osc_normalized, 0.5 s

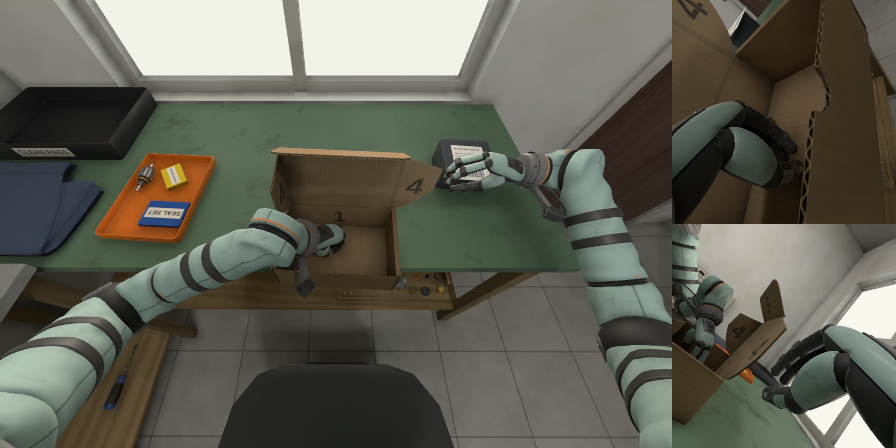R 504 -227 899, 3 77 -64, 12 63 77, 13, tips 13 27 104, 18 52 105, 3 52 105. L 419 13 775, 7 4 -100, -62 78 -2, 9, tips 12 -29 104, 17 -49 105, 4 -52 105. Base. Head 0 45. Camera 189 -1 1263, 52 0 -85, 0 -100 0

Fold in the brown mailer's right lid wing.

[0.051, 0.259, 0.020, -0.010, -0.051, 0.001, 0.68, 0.000, 0.000, 0.000, 0.000, 0.000, 0.000, 0.000, 0.000, 0.000, 0.000, 0.000, 0.000, 0.000, 0.000, 0.000, 0.72, 0.000, 0.000, 0.000, 0.000, 0.000, 0.000, 0.000, 0.000, 0.000, 0.000, 0.000, 0.000, 0.000, 0.000]
